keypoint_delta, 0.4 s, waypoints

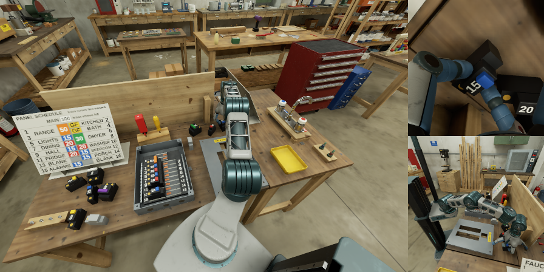R 125 687 804, -1 100 5, -95 0 -31, 18, tips 0 -18 155, 114 0 146, 0 19 156, -114 0 146. Base. Head -43 46. Camera 748, 0 72 70, 100 0 0

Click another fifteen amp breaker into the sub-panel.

R500492500486500496514500505t500515491i489500507m500473484r511500507 B500500500 E500500
